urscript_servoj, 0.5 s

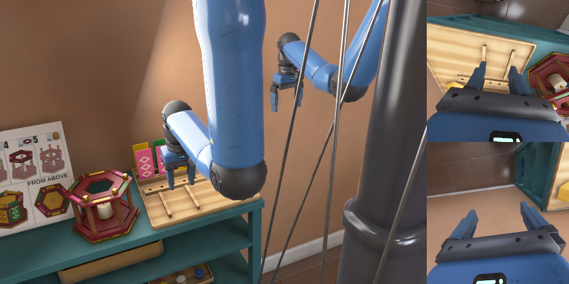R joints 6 20 87 0 -107 -6, 553 -263 1004, 0 0 -100, 0 100 0, 94. L joints 0 -12 109 0 -89 -4, 393 218 915, 14 0 -99, 6 100 1, 50. Torso joints 832. Base. Camera -410 458 1450, 82 -36 -44, -42 -91 -5
servoj([0.1003, 0.3567, 1.5162, -0.0005, -1.8733, -0.1004]) # right
rq_move(0) # right
servoj([0.0069, -0.2058, 1.9024, 0.0010, -1.5576, -0.0695]) # left
rq_move(120) # left
set_torso([0.832])
set_base([0.000, 0.000, 0.0000])

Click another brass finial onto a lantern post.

servoj([-0.1478, -0.2440, 1.7609, -0.0138, -1.3777, 0.0863]) # left
set_base([0.000, 0.000, 0.0002])
